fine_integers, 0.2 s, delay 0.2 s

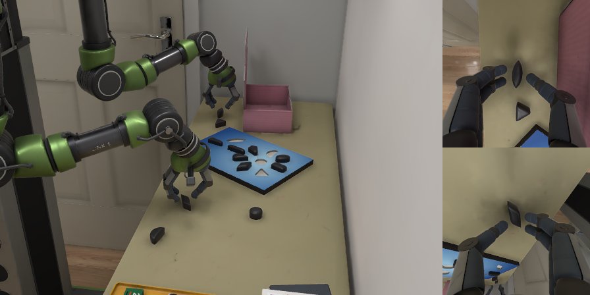R 351 -7 833, -18 22 -96, -94 -33 10, 27, tips 0 -23 145, 12 22 146, -12 22 147. L 346 540 844, -9 31 -94, 99 -5 -12, 32, tips 0 26 146, 12 -24 146, -12 -24 146. Base. Camera 599 -1012 1487, -14 88 -46, 99 16 0
35056,-675,83285,-24669,17806,4223,2744,0,-2266,14513,1151,2225,14646,-1152,2152,14681,34647,54012,84400,-20765,-19285,-2119,3223,0,2556,14557,1152,-2362,14645,-1152,-2391,14633,0,0,0

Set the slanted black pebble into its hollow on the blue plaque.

35073,-740,82118,-24662,17803,4210,1432,0,-1596,14530,1152,1475,14661,-1152,1326,14699,34644,54005,84399,-20767,-19287,-2115,3233,0,2543,14616,1151,-2390,14650,-1151,-2396,14640,2,5,-3
